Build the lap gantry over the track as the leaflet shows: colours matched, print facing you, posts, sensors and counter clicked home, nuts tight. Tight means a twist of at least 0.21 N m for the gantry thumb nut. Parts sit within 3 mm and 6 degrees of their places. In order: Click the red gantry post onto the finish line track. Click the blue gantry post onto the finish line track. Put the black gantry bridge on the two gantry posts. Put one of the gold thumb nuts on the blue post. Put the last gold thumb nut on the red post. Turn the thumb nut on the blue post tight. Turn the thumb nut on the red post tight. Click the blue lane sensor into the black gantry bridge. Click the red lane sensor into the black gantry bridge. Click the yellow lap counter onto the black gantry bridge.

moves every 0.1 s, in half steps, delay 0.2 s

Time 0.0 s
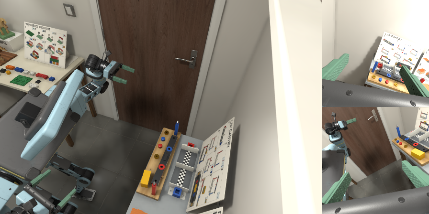C547 R418684322540531586585523452110e384738246 L464671464595519476478490403110e401729511

hold
R500496500e493492496 L500496500
R498484501e480476487 L498484501e504488499
R498470501e473458482 L498470501e505474497
R498458501e471446483 L498458501e504462499
R498450501e475436484 L498450501499500498500e502452501
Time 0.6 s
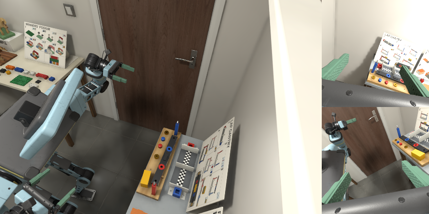C547 R417681322541531586584523452110e382735245 L464668464595519476478490403110e402728511

R500448500499500498500e482438486 L500448500e503448503
R500454500e485446491 L500454500e502452501
R500460500e486452493 L500458500e500458500
R500460500e486454495 L500460500e500460500
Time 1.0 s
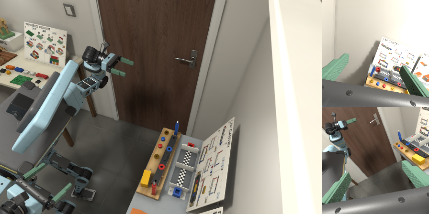C547 R417670323541531586585522452110e377722241 L464657464595518476478490403110e403718511

R500460500e486454495 L500462500e500460500
R500464500e486456495 L500462500e500462500
R500466500e487460497 L500464500e500464500
R500462500e487456497 L500462500e500462500
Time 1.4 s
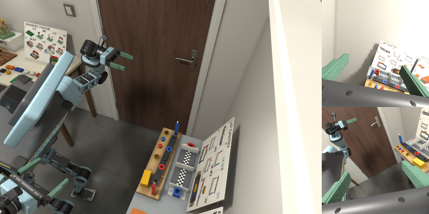C547 R417662323541531586585522452110e374711240 L464649464595518476478490403110e403709511

R502460499e484452496 L500462500e501462498
R502466499501500502500e478456495 L502468499e501466496
R501478498e472464497 L502478499501500502500e500478492
R502492499e479480497 L503494497
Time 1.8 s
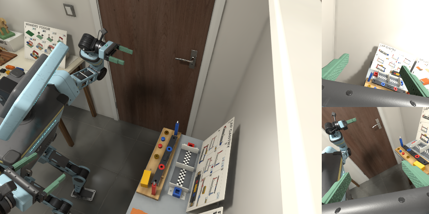C547 R417653323541531586585522452110e372701239 L464640464595518477478490403110e403700511

R502500499e491494496
hold
hold
hold
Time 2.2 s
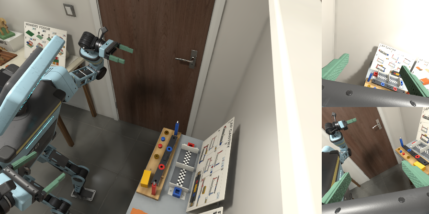C547 R418652322540531586585523452110e367697238 L465639464595520477478490403110e403698510

hold
B501502500
B504505499
R501500502 B507510498
B510514498
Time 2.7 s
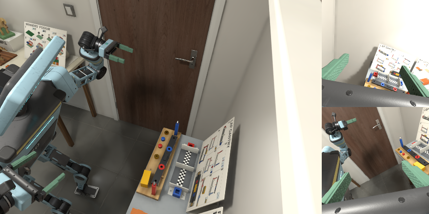C547 R418652322541531586585523452110e368696238 L464639464595519477478490403110e403698510

B513518497
B515522497
B517525496
B520528495
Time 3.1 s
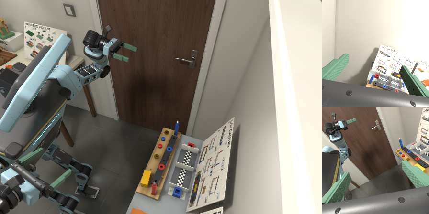C547 R423652326541531586584523451110e372696243 L470639468595519476478490403110e409698514

L501500502 B522531495
B523533495
B524535495
B525536494
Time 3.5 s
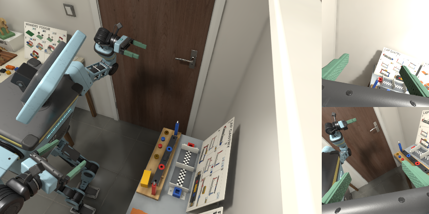C547 R433652335542531585584523450110e381696252 L483639476595519475476490403110e422698523

B526537494
B527537494
B527537494
B526537494
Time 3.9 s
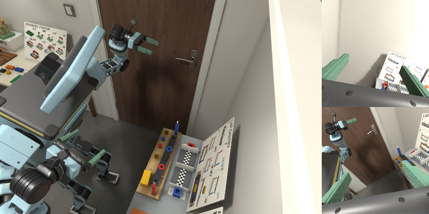C547 R447652346544531584583523449110e393696264 L499639486594519473475490404110e439698534

B525536494
B524535494
B523532495
B521530495
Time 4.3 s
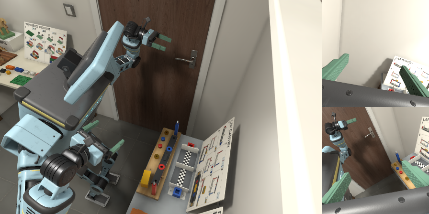C547 R462652357545531584582523447110e407696276 L516639496594519471473490404110e457698546

B520527495
B517525496
B515521497
B512517497
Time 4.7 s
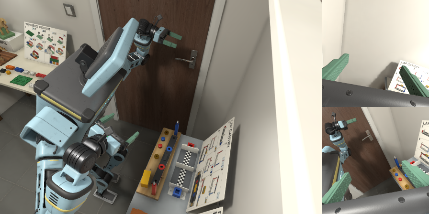C547 R474652366547531583581523446110e417696286 L530639504593519470471490405110e472698554

B509513498
B506509499
B504505499
hold
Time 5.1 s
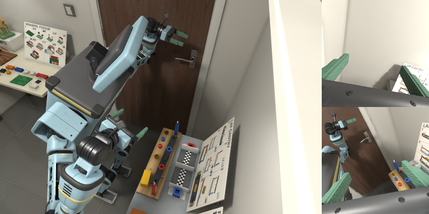C547 R481652371547531582580523445110e424696291 L539639509593519469470490405110e481698560

hold
hold
hold
hold
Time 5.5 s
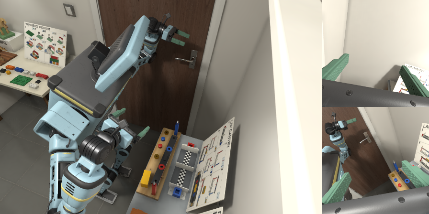C547 R482652372548531582580523445110e425696292 L540639509593519469470490405110e483698560

hold
hold
R510532485491508515460 L514526490498502499460
R521564472483518531460 L528554480495504497460
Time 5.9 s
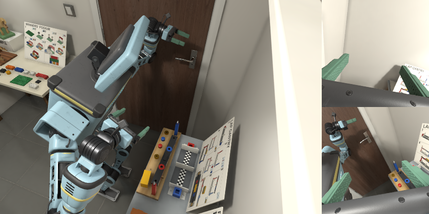C547 R482652372548531582580523445110e425696292 L540639509593519469470490405110e482698560

R530584463478526541460 L536572472496504501460
R532592456476532543472 L539580467499504504462
R531594453474536542500 L538584465503504510500
R531594453473540538500 L537584461507504517500
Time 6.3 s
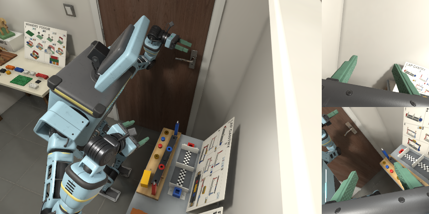C547 R487666366549552570564532431072e421692290 L546651505592519466468488406068e482708556

R531592453474542534500 L535586460510502522500
R531592453473544532500 L532586458513502527500
R532590450472548526500 L531588454517502533500
R531586453473548522500 L529584453521500534500
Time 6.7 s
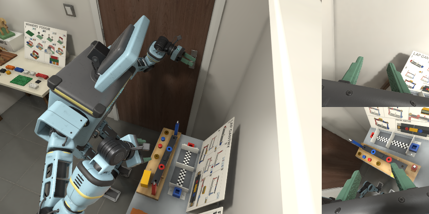C547 R494687355547577543530531410065e420689289 L555670496588533466467488406052e479713554

R522564465479536514500 L519564464518500528500e524408529
R514542476486526508500 L510542477514500523500e517404526
R509532481489520505500 L506532484511500520500e517416516
R510532483489518505500 L507530486509500518500e526450497
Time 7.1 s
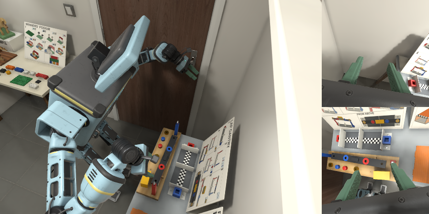C547 R500703346544589514497517401065e426690291 L561686488578556472470494405052e484698559

R512532482489518505500 L508530483509500518500e539498477
R513536480488522503500 L510540477514500523500
R516542475486526502500 L514554467521500534500
R516544475486526502500 L515560461527500538500
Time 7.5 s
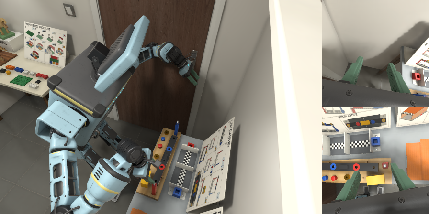C547 R502710342542591500482508402065e430693292 L562693484569569477471497404052e490688559

R510526485490516503500 L511556462527500538500
L508548469521500534500e555498436
L504528482513498519500e529486470
R498500501
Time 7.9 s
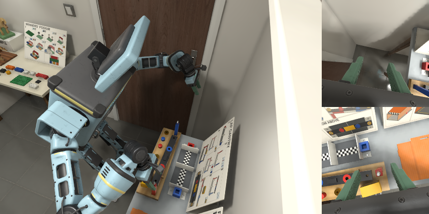C547 R505717338539591487468500405065e433696294 L565705476546588491470506405052e508697541

L498500501500500500500
hold
R500502500500500500473
R499512498
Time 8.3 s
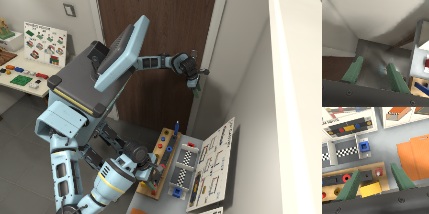C547 R504717338539591486468500405065e433696294 L565707475541591495471508405052e511695537

R499524496501502502500
R499538496
R499548498
R498554499
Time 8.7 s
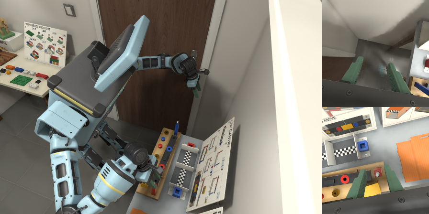C547 R504721337538591486467500406038e432697294 L565707475541591495471508405052e511695538

R498558501
R500556500
R500548500
R500530500
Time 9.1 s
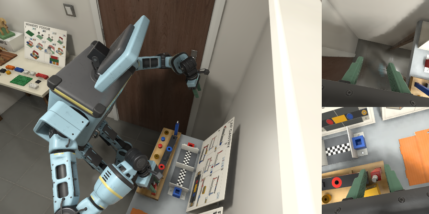C547 R504733337538591486467500406038e428701295 L565707475541591495471508405052e511695538

R500510500
hold
hold
R500500500500500500462
hold
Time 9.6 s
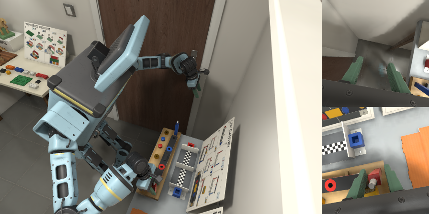C547 R504739337538591486467499406038e426704295 L565707475541591495471508405052e511695538

hold
hold
hold
hold
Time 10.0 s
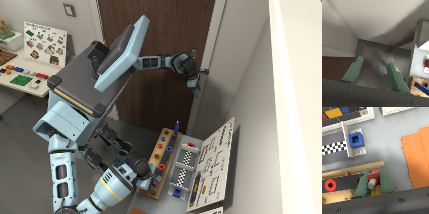C547 R504739337538591486467499406017e426704295 L565707475541591495471508405052e511695538

R500484500
R500456500
R503430503
R506412509
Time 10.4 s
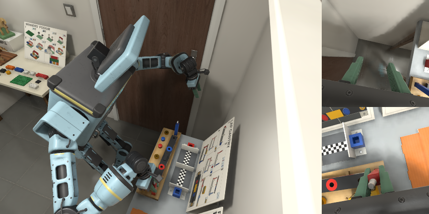C547 R504736337538591486467500406017e427703295 L565707475541591495471508405052e511695538

R516424531e563472512
R533458564e585472523
R543486584e596466533
R547496591e593460538
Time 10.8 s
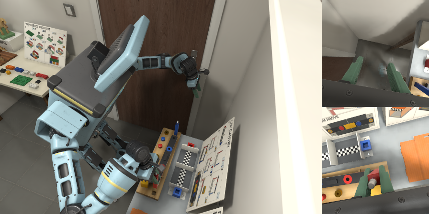C547 R507720342538591486467500406017e435698296 L565707475541591495471508405052e511695538

R547498591500500500500e588462545
R544498590e585468556 L500500500
R544500590e580470561
R547500591e576470567
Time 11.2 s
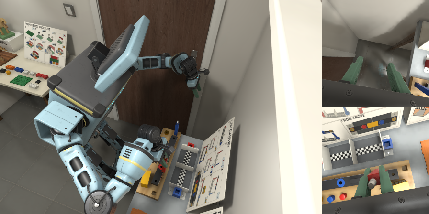C547 R517719362538591486467499406017e456690305 L565707475541591495471508405052e511695537

R547500591e569480573
R545498592
R544500590
R548500589
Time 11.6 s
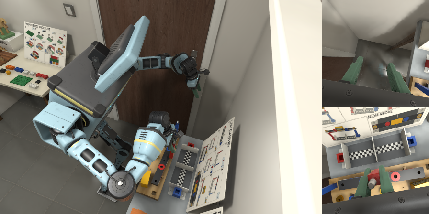C547 R527719382538592486466499406017e473684320 L565708475541591495471508405052e511695537

R554502587
R561504581
R569510558
R581518524
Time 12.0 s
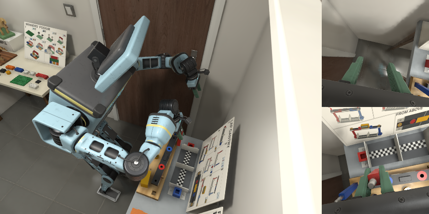C547 R538720401537592486466499406017e484683339 L565708475541591495471508405052e511695537

R574532499
R549546489
R525542491
R507522496
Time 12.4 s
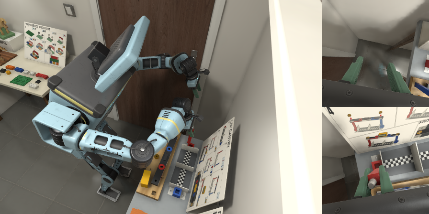C547 R554725406537592486466499406017e488683352 L565708475541591495471508405052e511695537

hold
R499500498
hold
hold
R502502499499500498500
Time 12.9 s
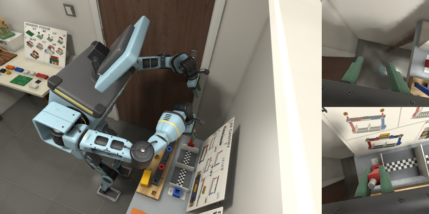C547 R556729405538591486467500406017e488686353 L565707475541591495471508405052e511695537

R504506499
R504514499
R502518499
R500522500
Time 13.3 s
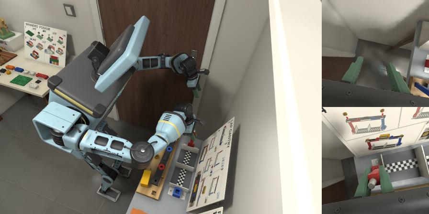C547 R556730405539591486467500406017e488686353 L565708475541591495471508405052e511695537

R498524501
R500520500
hold
hold
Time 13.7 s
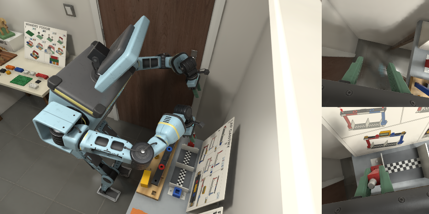C547 R556735405539591486467500406017e487688353 L565708475541591495471508405052e511695537

R500508500
R500520500
R500526500
R500524500
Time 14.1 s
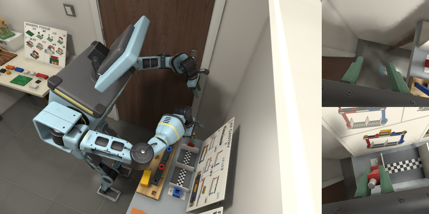C547 R556737405539591486467500406017e487689353 L565707475541591495471508405052e511695537

R500522500
R500520500
R500508500
R500494500
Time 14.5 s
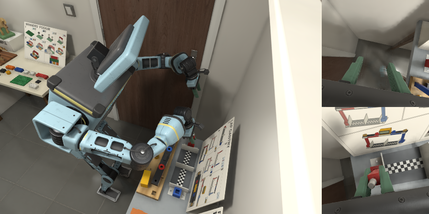C547 R556738405539591486467500406017e487690353 L565707475541591495471508405052e511695537

R500492500
hold
hold
hold
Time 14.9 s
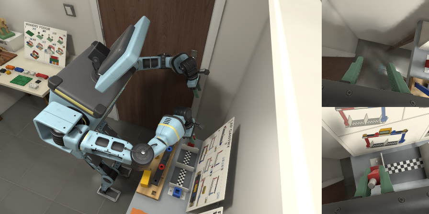C547 R556738405539591486467500406017e487690353 L565708475541591495471508405052e511695537

R500492500498500501535
hold
hold
hold
R500502500500500500500
